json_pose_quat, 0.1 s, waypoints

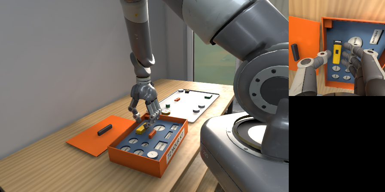R 220 -502 86, 7 -2 -100, -79 61 -7, 32, tips 0 -29 176, 30 27 178, 0 27 178, -30 25 177. Base. Camera 315 243 484, -13 -93 -35, -98 18 -9
{"arm": {"position": [0.220, -0.502, 0.086], "rotation": [0.025, -0.440, 0.897, -0.025], "gripper": 0.032, "thumb": [0.000, -0.029, 0.176], "index": [0.030, 0.027, 0.178], "middle": [0.000, 0.027, 0.178], "ring": [-0.030, 0.025, 0.177]}, "base": [0.000, 0.000, 0.000]}

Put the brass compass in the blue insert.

{"arm": {"position": [0.179, -0.551, 0.108], "rotation": [0.029, -0.433, 0.901, -0.024], "gripper": 0.056, "thumb": [0.000, -0.041, 0.176], "index": [0.030, 0.039, 0.178], "middle": [0.000, 0.039, 0.178], "ring": [-0.030, 0.038, 0.178]}}
